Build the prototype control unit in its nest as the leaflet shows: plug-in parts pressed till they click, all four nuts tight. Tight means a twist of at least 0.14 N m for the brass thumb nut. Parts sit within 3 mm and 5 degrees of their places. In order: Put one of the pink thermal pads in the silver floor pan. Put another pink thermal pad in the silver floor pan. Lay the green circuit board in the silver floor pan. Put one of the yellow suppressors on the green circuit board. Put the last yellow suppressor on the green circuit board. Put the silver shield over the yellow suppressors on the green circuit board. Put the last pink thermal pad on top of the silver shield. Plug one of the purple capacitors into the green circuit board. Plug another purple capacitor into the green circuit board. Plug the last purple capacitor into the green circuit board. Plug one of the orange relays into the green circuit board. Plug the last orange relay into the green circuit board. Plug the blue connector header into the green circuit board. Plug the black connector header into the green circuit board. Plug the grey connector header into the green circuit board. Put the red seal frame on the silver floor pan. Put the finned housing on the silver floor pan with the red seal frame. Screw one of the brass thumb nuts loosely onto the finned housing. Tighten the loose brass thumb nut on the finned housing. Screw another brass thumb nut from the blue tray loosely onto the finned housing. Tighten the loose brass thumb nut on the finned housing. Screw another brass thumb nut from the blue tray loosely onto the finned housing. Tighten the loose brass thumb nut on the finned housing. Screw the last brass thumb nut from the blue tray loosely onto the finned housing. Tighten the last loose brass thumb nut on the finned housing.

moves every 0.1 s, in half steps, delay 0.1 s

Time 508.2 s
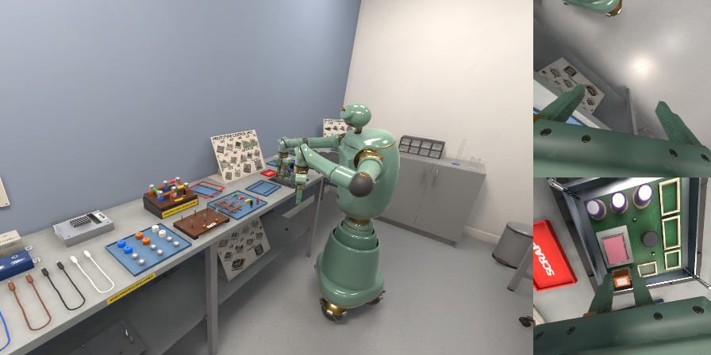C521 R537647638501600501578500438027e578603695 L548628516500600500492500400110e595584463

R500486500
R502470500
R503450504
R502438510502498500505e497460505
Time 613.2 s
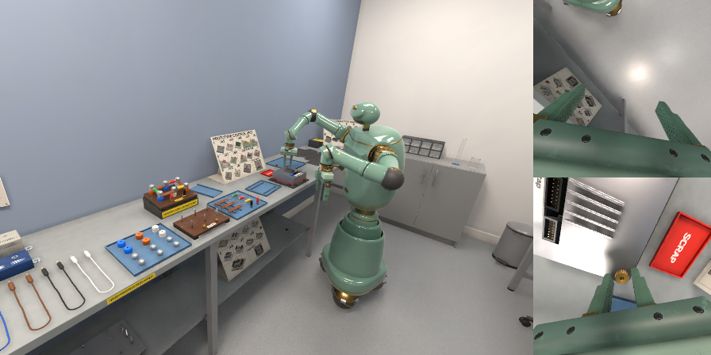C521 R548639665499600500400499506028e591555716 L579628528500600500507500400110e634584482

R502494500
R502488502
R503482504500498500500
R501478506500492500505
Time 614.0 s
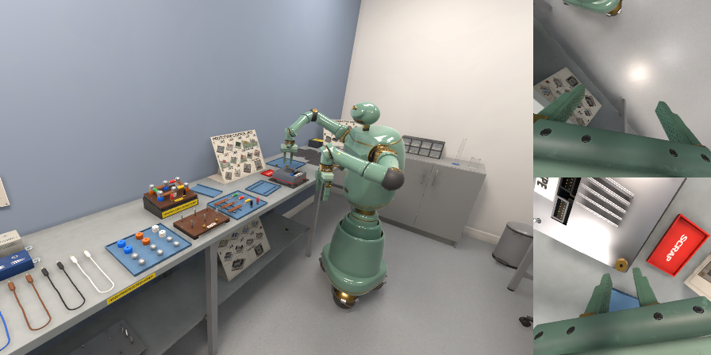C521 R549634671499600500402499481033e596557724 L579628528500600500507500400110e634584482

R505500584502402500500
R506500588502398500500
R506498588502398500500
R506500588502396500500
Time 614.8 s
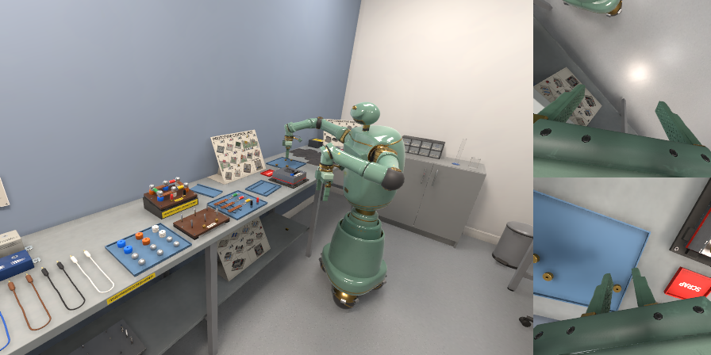C521 R551634708500600499511499401030e615574745 L579628528500600500507500400110e634584482

R506500586502396500500
R506500588502396500500e531512517
R506498588502396502500
R506498586502398502500
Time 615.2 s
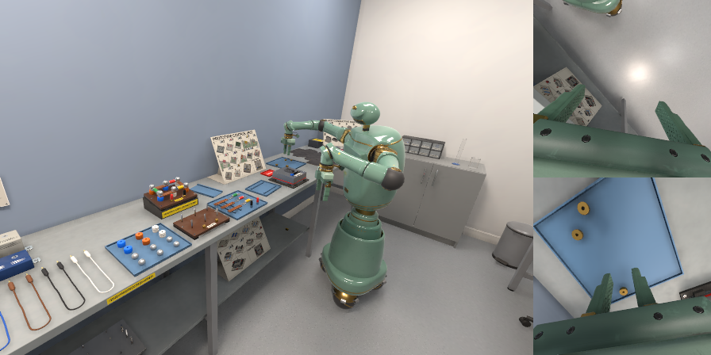C521 R552634727501600499577499436030e622578749 L579628528500600500507500400110e634584482

R505500582502402502500
R504502577502410500500
R503516560502430500500
R503534540502452502500
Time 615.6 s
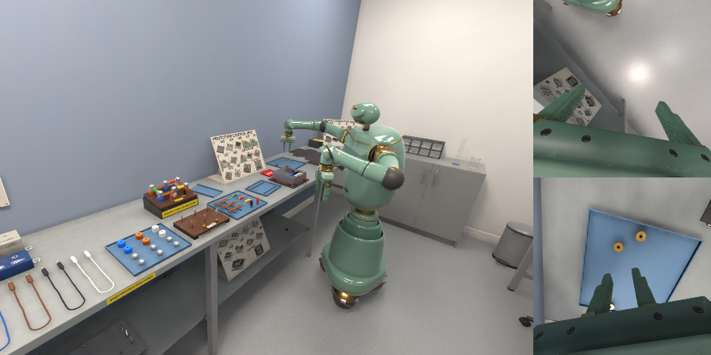C521 R553635744501600500600499500030e625580750 L579628528500600500507500400110e634584482

R501548518500474502500
R501550506
R500546500
R500536500
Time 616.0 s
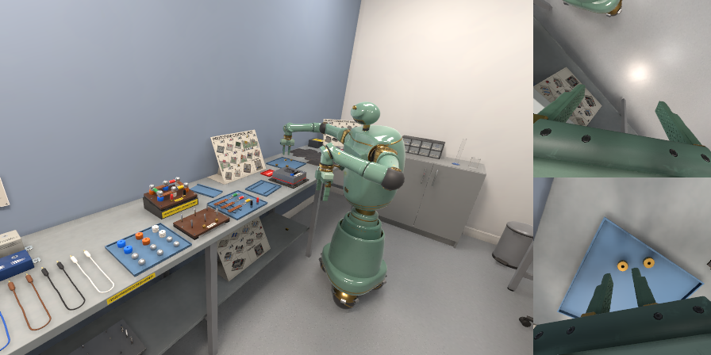C521 R554645748500600499599500516030e625583750 L579628528500600500507500400110e634584482

R500522500
R500510498
hold
hold
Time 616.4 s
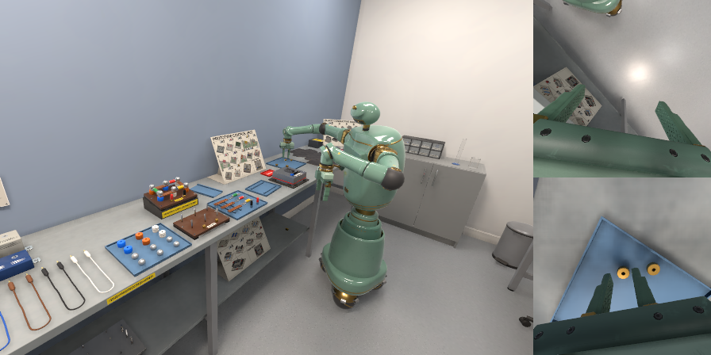C521 R554649748500600500599500516030e625583750 L579628528500600500507500400110e634584482

hold
R504504499
R504512499
R504516499
R502514500
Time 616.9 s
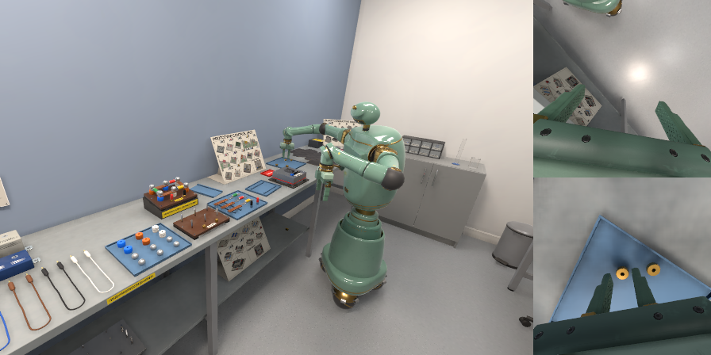C521 R554651748500600500599500516030e625584750 L579628528500600500507500400110e634584482

R502510500
R502506500
hold
hold
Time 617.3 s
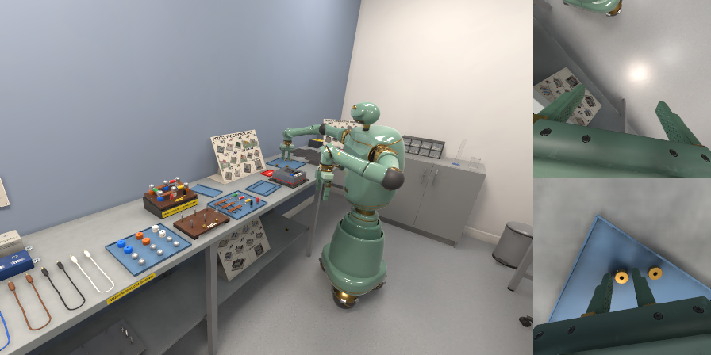C521 R554653748500600500599500516030e625584750 L579628528500600500507500400110e634584482

R500498500502500500470
hold
hold
hold
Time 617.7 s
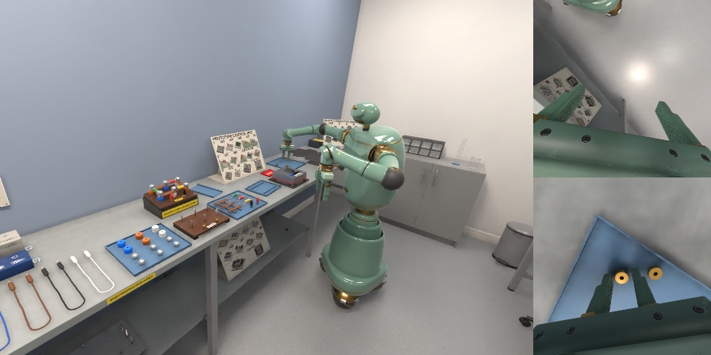C521 R554653748500600501599499516030e625584750 L579628528500600500507500400110e634584482

hold
hold
hold
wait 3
R502482500
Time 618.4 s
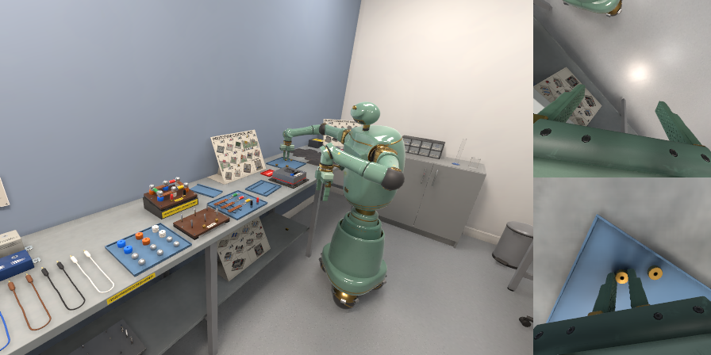C521 R554653748500600501599499516019e625584750 L579628528500600500507500400110e634584482

R502460500
R502430498498498500500
R502408491500492500500e507478503
R502414469500476500500e500476500
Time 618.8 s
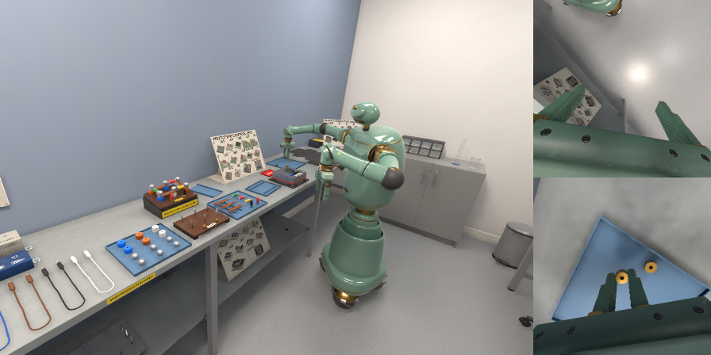C521 R554643747500600500599500517019e627582751 L579628528500600500507500400110e634584482

R501436441500456500500
R500466411502432498500
R500486388502414498500
R502498378500406498500
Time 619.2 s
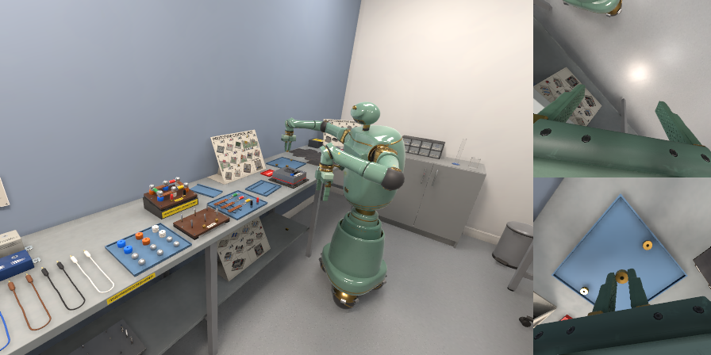C521 R554631733500600501585499553019e623579749 L579628528500600500507500400110e634584482

R501500374500402500500
R501500374500402500500e453488476
R501500372500402498500
R503500371498402498500
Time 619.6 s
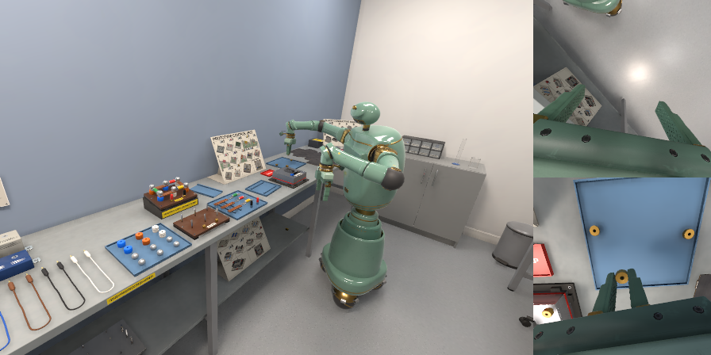C521 R554631706500600502529499596019e613577744 L579628528500600500507500400110e634583482

R503500371498400500500
R501500372498400500500
R501500374500402500500
R501500372500402500500e428502428
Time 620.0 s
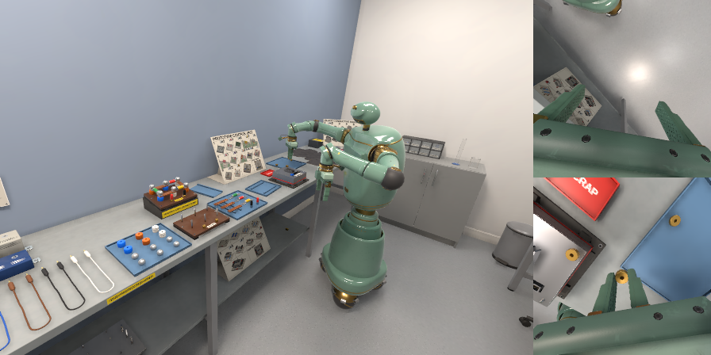C521 R554631679500600501457499590019e598578732 L579628528500600500507500400110e634584482

R501500372500402500500e431504421
R501498374498402500500e436510414
R501498374498402500500
R501498374498404500500
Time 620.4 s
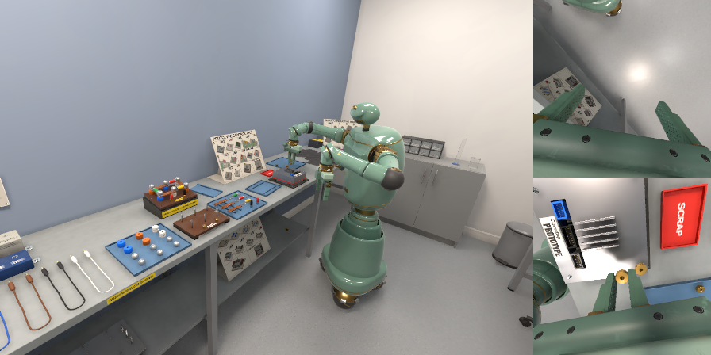C521 R554631652500600501407499538019e584579714 L579628528500600500507500400110e634584482

R502500376498404500500
R501500382500408502500e464542393
R501500394498420502500e475562397
R502500422498442500500e487562419
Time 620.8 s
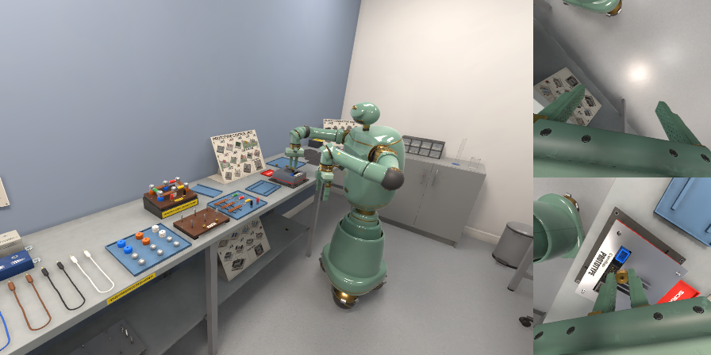C521 R554631626500600500404500470019e576588691 L579628528500600500507500400110e634584482

R500502455498464500500e496552446
R498500480498484502500e501532471
hold
R502498500500500500500
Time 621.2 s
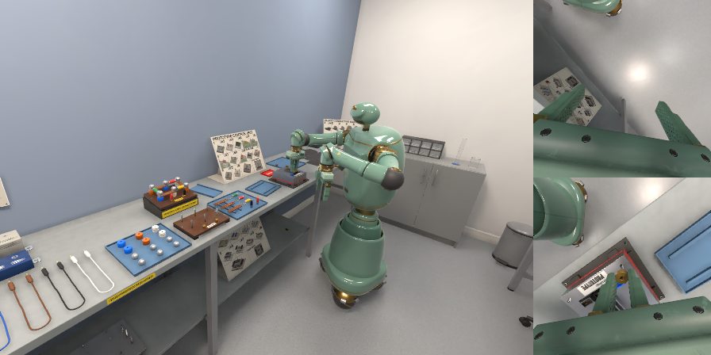C521 R553631618499600499414499449019e575595684 L579628528500600500507500400110e634584482

R502500500
hold
R502502500
R502504502502500500500
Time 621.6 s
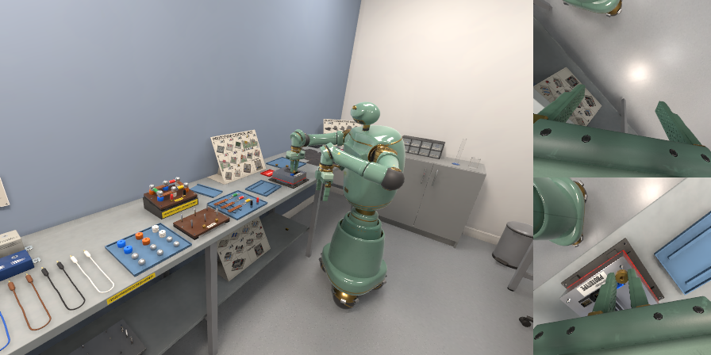C521 R554632617500600499414499449019e575595684 L579628528500600500507500400110e634584482

R502510502
R502514502502498498500
R502518500e504524497
R502518500e506528497
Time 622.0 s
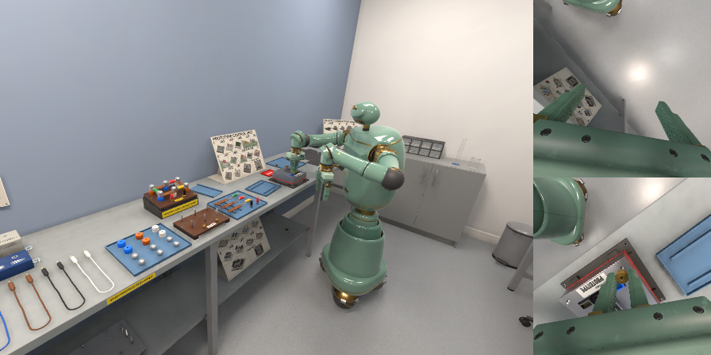C521 R554634618501600500414501448019e576598683 L579628528500600500507500400110e634584482

R500518500
R500516502
R502512500
R502508500500506500500
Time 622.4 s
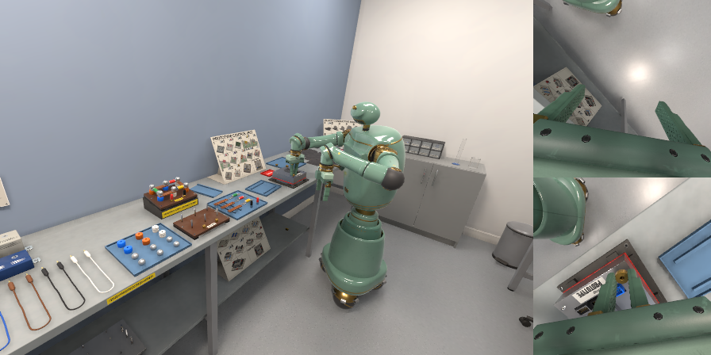C521 R554638618501600501414501448019e576601683 L579628528500600500507500400110e634584482

R502502500500534500500
R502502500500568500500
R502502500500594500500e496480509
R502502500500610500500
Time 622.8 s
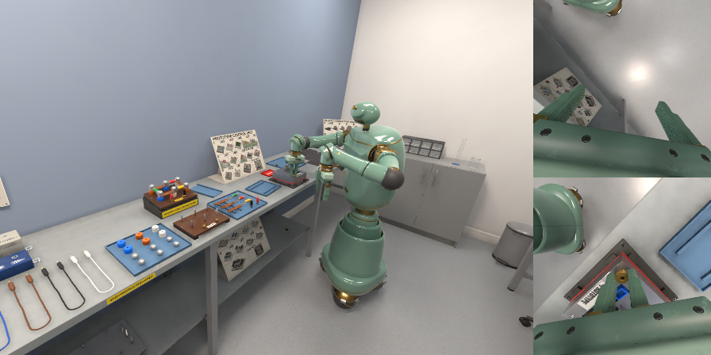C521 R554639618501600501402501480019e576598684 L579628528500600500507500400110e634584482

R502502500500616500500
R502502500500616500500
R502502500500618500500
R502502500500616500500
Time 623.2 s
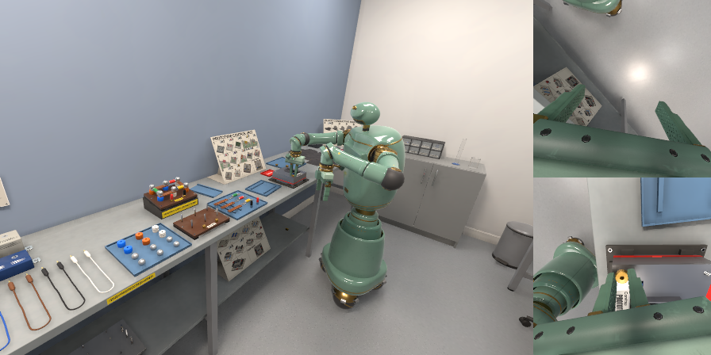C521 R554639618501600500421500561019e575590686 L579628528500600500507500400110e634584482

R502502500500616500500
R502502500500618500500
R502502500500618500500
R502502500500616500500
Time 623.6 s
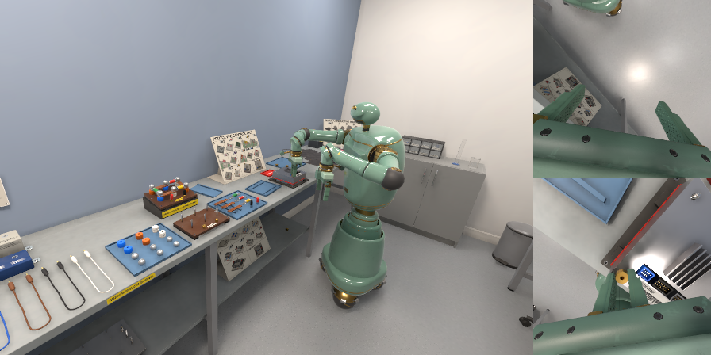C521 R554639618500600500496500600019e575582686 L579628528500600500507500400110e634584482

R502502500500616500500
R502502500500618498500
R502502500500618498500
R502502502500618500500
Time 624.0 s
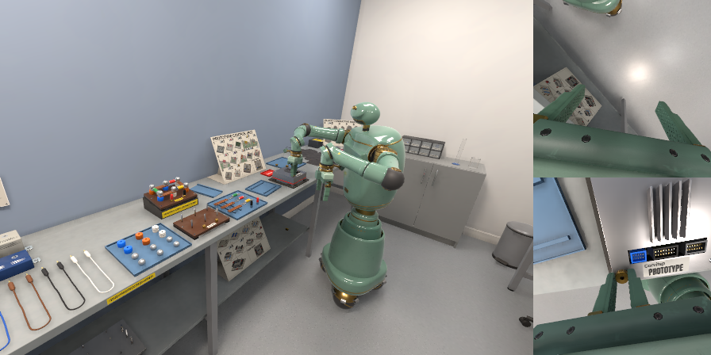C521 R554639617500600500574500568019e575574686 L579628528500600500507500400110e634584482

R502502502500616500500
R502502502500616500500
R502502502502616498500
R502502502502618498500
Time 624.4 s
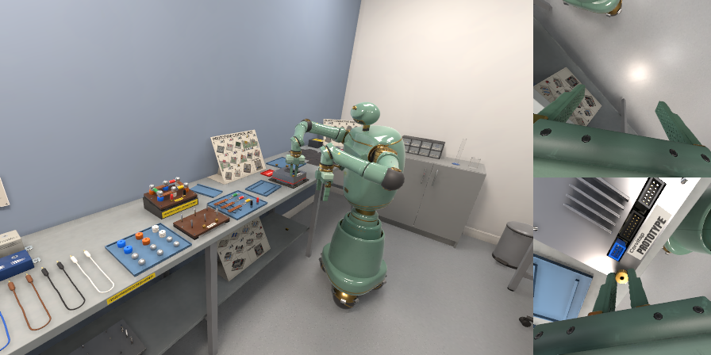C521 R554639617500600499599500487019e576566684 L579628528500600500507500400110e634584482

R502502502500616500500
R502502502500616500500
R502502502500616500500e512458477
R502502502502616498500
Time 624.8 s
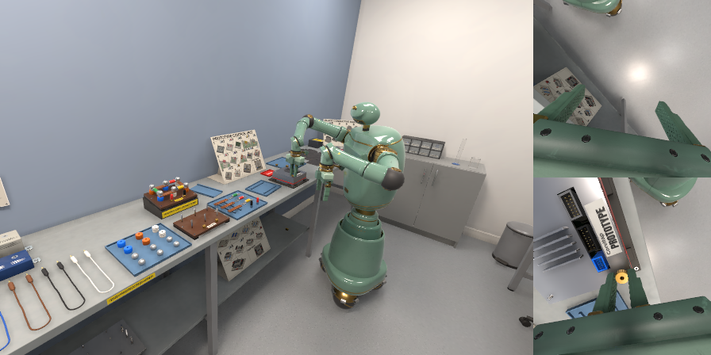C521 R554639617500600499554500416019e579558681 L579628528500600500507500400110e634584482

R502502502500616498500e510474486
R502502502500616500500e503492495
R502502502500616500500e500500498
R502502502500616500500e503492495
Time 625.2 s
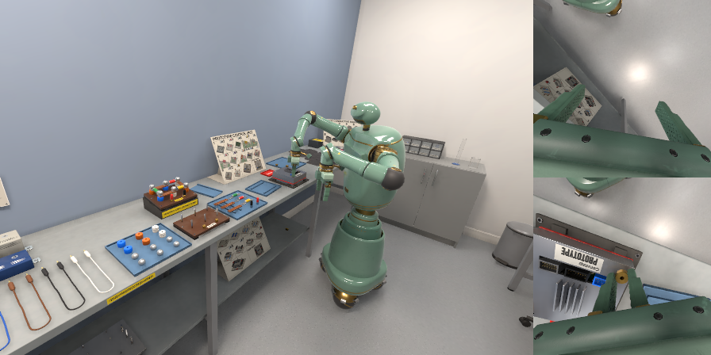C521 R554639617500600500471500404019e580554678 L579628528500600500507500400110e634584482

R502502502500616500500
R502502502500614500500
R502502502500602500500
R502502502500584500500
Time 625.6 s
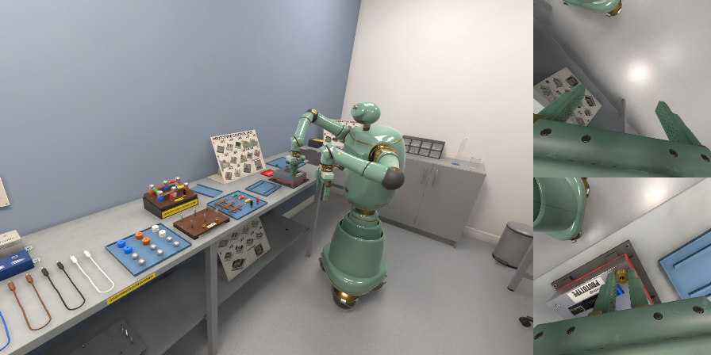C521 R554639617500600499409500459019e583548674 L579628528500600500507500400110e634583482

R502502502502548500500
hold
hold
hold
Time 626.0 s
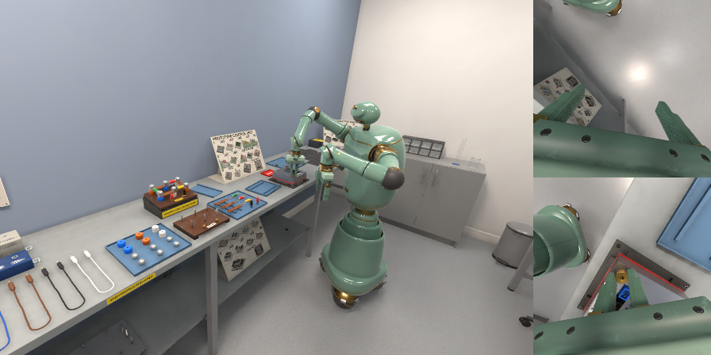C521 R554639617500600500401500489019e584546672 L579628528500600500507500400110e634583482

R502502502500498500514
R502502502500498500509
hold
hold
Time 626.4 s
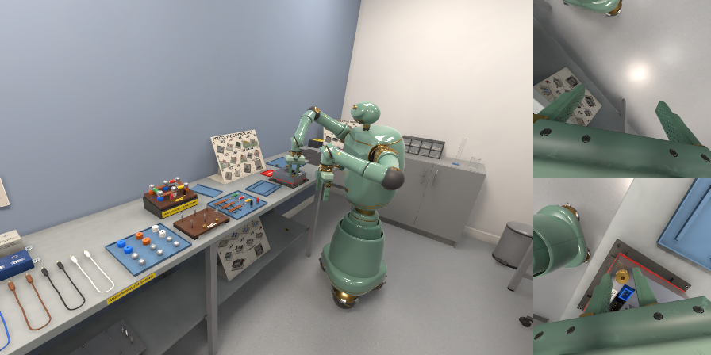C521 R554639618500600500401500488028e584547672 L579628528500600500507500400110e634583482

R502498500500482500500
R502496500500450500500
R500496502500418500500
R500496500500396500500
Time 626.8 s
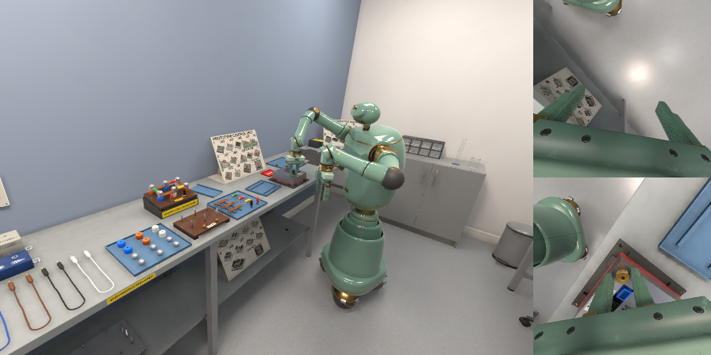C521 R554639618500600500407500464028e582550675 L579628528500600500507500400110e634583482

R500498500500388500500e484536523
R500500500500384500500
R502500500500384500500
R502498500500382500500
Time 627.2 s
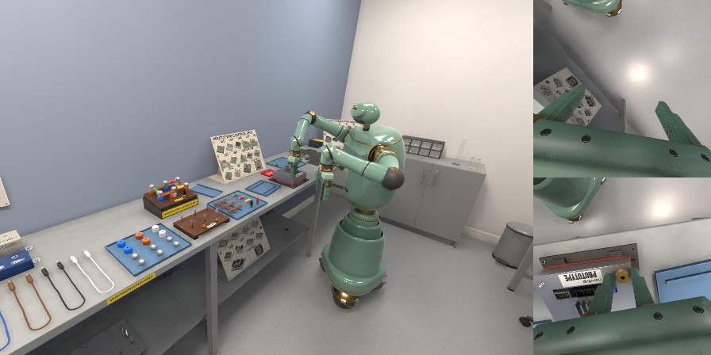C521 R554638618500600500464500407028e579558681 L579628528500600500507500400110e634584482

R502500500500384500500
R500500500500386500500
R500500500500384500500
R500500502500384500500
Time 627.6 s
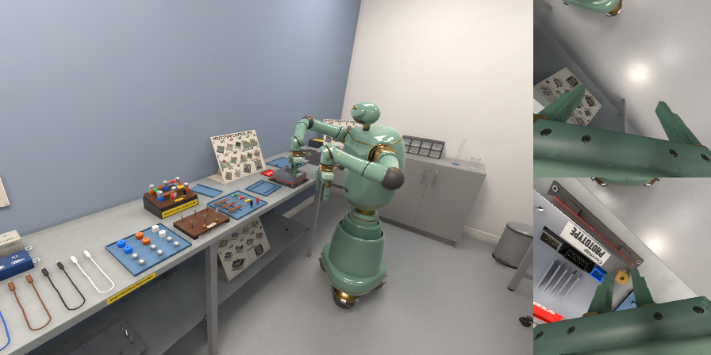C521 R554638618501600500548499412028e576567684 L579628528500600500507500400110e634584482

R502500500500384500500
R502500500500384500500
R500500500500382502500
R500498500500384502500
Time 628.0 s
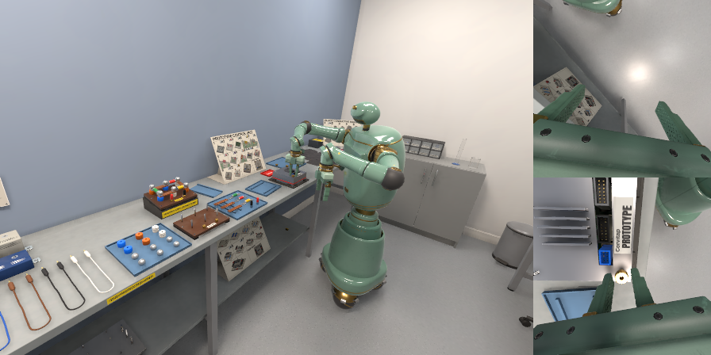C521 R554638618501600500598499480028e575576686 L579628528500600500507500400110e634584482

R502498500500384500500
R502500500500384500500
R502500500500384500500
R502500500500382500500
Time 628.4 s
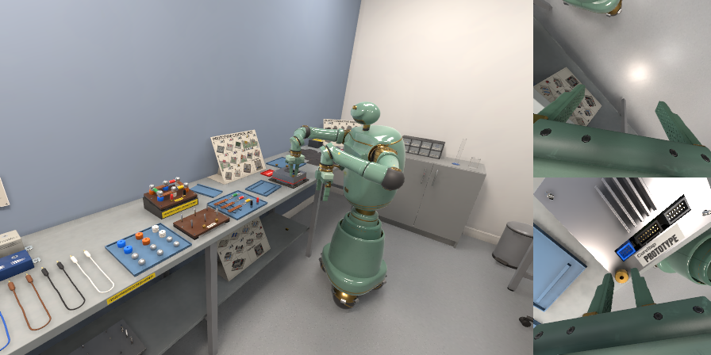C521 R554638618501600500578499562028e575584686 L579628528500600500507500400110e634584482

R502500500498382502500
R500500500498384502500
R500500502500384500500
R502500500500384500500
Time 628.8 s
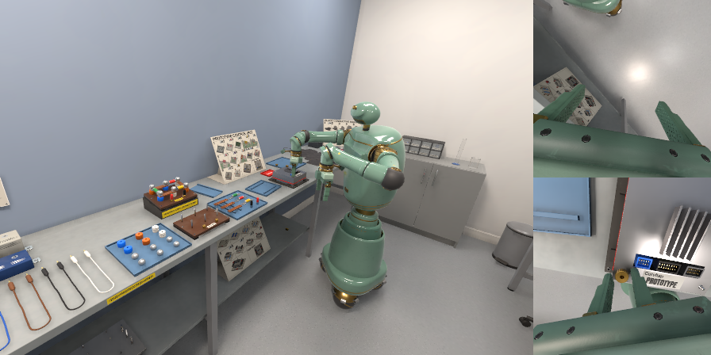C521 R554638618501600500503500600028e575591686 L579628528500600500507500400110e634584482

R502498500500382502500
R500498500500384502500
R500500500500384500500
R502502500500384500500
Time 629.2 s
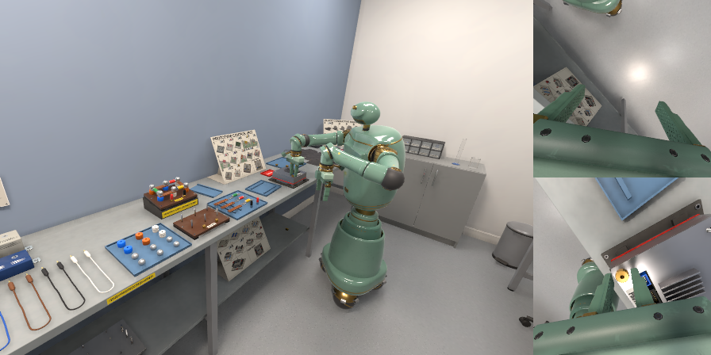C521 R554638618501600500425500566028e576599684 L579628528500600500507500400110e634584482

R502500500500384500500
R500500500500384500500e510542486
R500500502498392502500
R502502500498406502500
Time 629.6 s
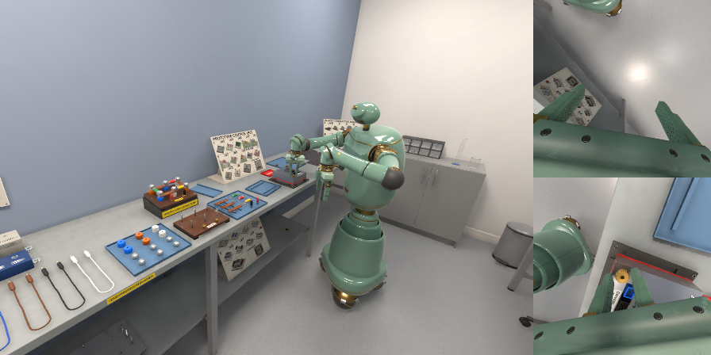C521 R554639618501600500401501486028e578607681 L579628528500600500507500400110e634584482

R502500500500434500500
R500500500502468500500
hold
hold
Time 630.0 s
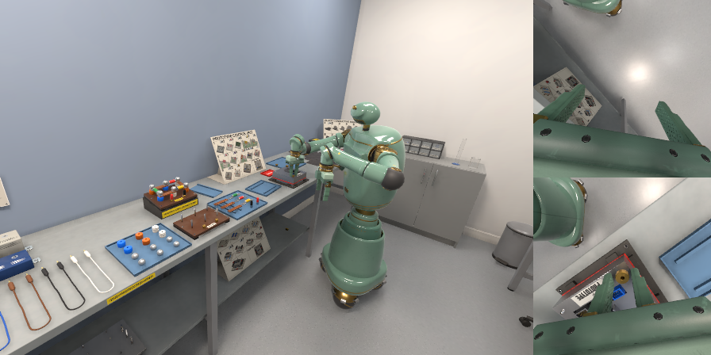C521 R554639618501600500414501448028e578609680 L579628528500600500507500400110e634584482

hold
R502498500500502500472
hold
hold
hold
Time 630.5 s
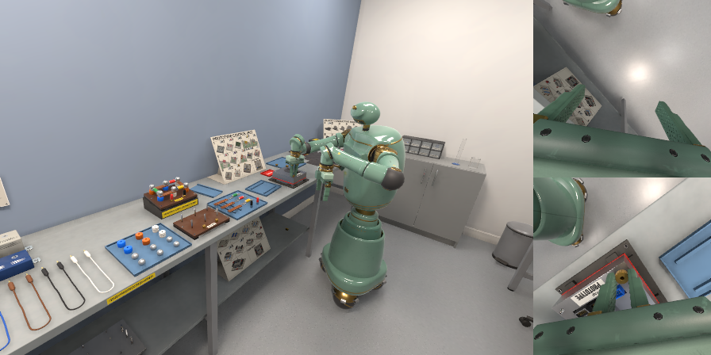C521 R554639618501600500414501449019e578609680 L579628528500600500507500400110e634584482

R502498500500518500500
R502498500500550500500
R502498500500580500500e494480511
R502498502500602500500
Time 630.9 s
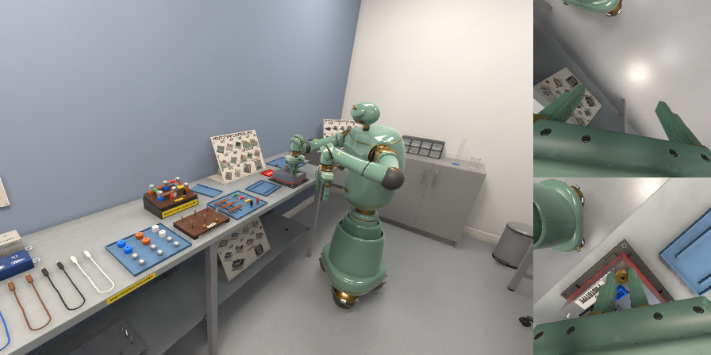C521 R554639618501600500404501472019e577606681 L579628528500600500507500400110e634584482

R502498502500612500500
R502498500500616500500
R502498500500616498500e494466511
R502498500500616498500
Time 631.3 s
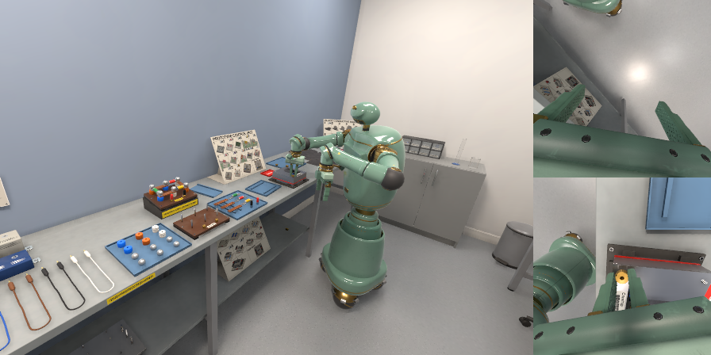C521 R554639618500600500415500553019e576599684 L579628528500600500507500400110e634584482

R502498500500616498500
R502498500500616500500
R502498500500616498500
R502498500500618498500
